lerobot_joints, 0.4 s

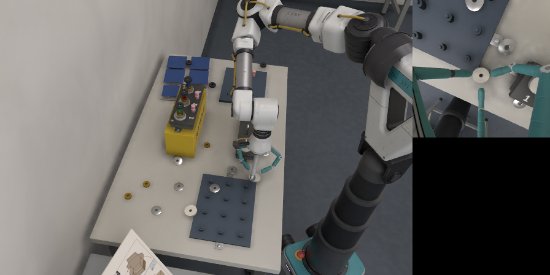R joints 69 67 -105 127 -120 61 13, 298 -203 5, 6 12 -99, -59 -80 -13, 45, tips 0 -28 167, 25 14 167, -25 14 167. Torso joints 482. Base. Camera 743 461 1063, -25 -63 -74, -94 35 2
{"j1.pos": 68.8, "j2.pos": 67.3, "j3.pos": -104.6, "j4.pos": 127.0, "j5.pos": -119.7, "j6.pos": 61.5, "j7.pos": 12.8, "grip.pos": 25, "thumb_x.pos": 0.0, "thumb_y.pos": -28.5, "thumb_z.pos": 167.5, "index_x.pos": 25.0, "index_y.pos": 14.4, "index_z.pos": 167.0, "middle_x.pos": -24.7, "middle_y.pos": 14.5, "middle_z.pos": 167.2, "t1.pos": 481.6, "forward.pos": 0.0, "left.pos": 0.0, "turn_left.pos": 0.0}

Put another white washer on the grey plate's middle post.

{"j1.pos": 67.5, "j2.pos": 67.1, "j3.pos": -106.7, "j4.pos": 125.2, "j5.pos": -121.9, "j6.pos": 56.4, "j7.pos": 12.7, "grip.pos": 25, "thumb_x.pos": 0.0, "thumb_y.pos": -28.2, "thumb_z.pos": 167.2, "index_x.pos": 25.2, "index_y.pos": 14.4, "index_z.pos": 167.0, "middle_x.pos": -24.9, "middle_y.pos": 14.5, "middle_z.pos": 167.1, "t1.pos": 480.9, "forward.pos": -0.1, "left.pos": 0.0, "turn_left.pos": 0.0}
